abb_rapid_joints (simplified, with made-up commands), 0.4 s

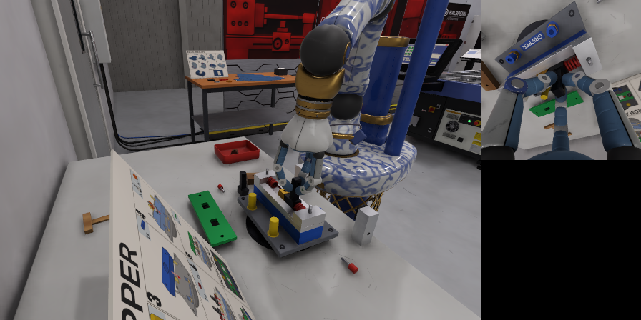R joints -35 27 -20 89 6 64 2, 523 161 127, 3 -5 -100, 97 22 1, 10, tips 0 -15 147, 9 5 145, -13 7 147. Torso joints 487. Base. Camera 899 411 394, -60 -67 -44, -75 66 2
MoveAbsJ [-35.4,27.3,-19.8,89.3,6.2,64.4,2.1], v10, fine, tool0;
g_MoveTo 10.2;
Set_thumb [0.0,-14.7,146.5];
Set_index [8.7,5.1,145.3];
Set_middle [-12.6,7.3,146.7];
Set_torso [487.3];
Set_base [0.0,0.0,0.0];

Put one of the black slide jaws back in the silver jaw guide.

MoveAbsJ [-35.4,27.2,-19.8,89.5,6.2,64.4,2.2], v10, fine, tool0;
g_MoveTo 9.8;
Set_thumb [0.0,-15.7,146.5];
Set_index [9.1,5.0,144.7];
Set_middle [-13.5,7.4,146.7];
Set_base [0.1,0.0,0.0];
